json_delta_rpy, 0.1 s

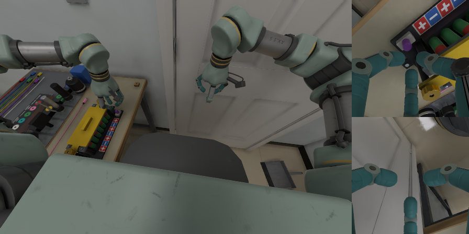R 447 -77 139, 0 -1 -100, -43 90 -1, 36, tips 0 -26 132, 23 12 132, -22 13 132. L 374 346 87, -9 16 -98, -99 11 11, 17, tips 0 17 146, 15 -8 146, -15 -7 145. Base. Camera 93 12 518, 51 7 -86, 14 -99 0

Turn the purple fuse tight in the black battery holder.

{"left": {"position": {"x": 1.3, "y": -6.9, "z": 17.8}, "grip": 0.15}}
